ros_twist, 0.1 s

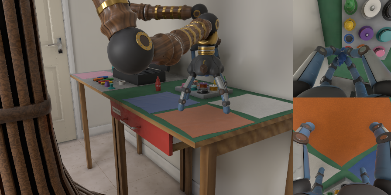R 512 -287 858, 0 0 -100, 0 100 0, 195, tips 0 -110 179, 109 0 179, 0 109 179, -109 0 179. L 785 10 924, 21 0 -98, -69 -71 -15, 21, tips 0 20 178, 20 0 178, 0 -20 178, -21 0 178. Base. Camera -126 -1003 1134, 46 85 -26, 87 -48 -3

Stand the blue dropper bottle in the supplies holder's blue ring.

right_twist: {linear: {x: 0.000, y: -0.005, z: -0.001}, angular: {x: 0.00, y: 0.00, z: 0.00}}
right_gripper: {position: 0.195}
right_thumb: {thumb_x: 0.000, thumb_y: 0.000, thumb_z: 0.000}
right_index: {index_x: 0.000, index_y: 0.000, index_z: 0.000}
right_middle: {middle_x: 0.000, middle_y: 0.000, middle_z: 0.000}
right_ring: {ring_x: 0.000, ring_y: 0.000, ring_z: 0.000}
left_twist: {linear: {x: -0.012, y: -0.071, z: -0.092}, angular: {x: 0.00, y: 0.00, z: 0.00}}
left_gripper: {position: 0.006}
left_thumb: {thumb_x: 0.000, thumb_y: 0.000, thumb_z: 0.000}
left_index: {index_x: 0.000, index_y: 0.000, index_z: 0.000}
left_middle: {middle_x: 0.000, middle_y: 0.000, middle_z: 0.000}
left_ring: {ring_x: 0.000, ring_y: 0.000, ring_z: 0.000}
cmd_vel: {linear: {x: 0.000, y: 0.000}, angular: {z: 0.00}}
